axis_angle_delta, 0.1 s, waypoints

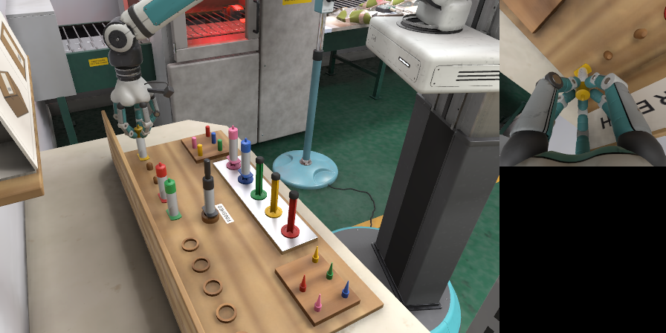R 781 -29 98, 0 0 -100, 92 39 0, 24, tips 0 -20 146, 18 -6 147, 12 16 147, -12 16 147, -19 -6 147. Base. Camera 554 879 588, -7 -82 -56, -100 8 1

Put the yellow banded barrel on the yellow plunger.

position: 0.0 0.0 -0.1; gripper: 0.5; thumb: 0.0 1.1 -0.5; index: -1.4 0.5 -0.8; middle: -0.9 -1.2 -0.8; ring: 0.8 -1.2 -0.8; little: 1.4 0.5 -0.8
base: 0.0 -0.1 0.0
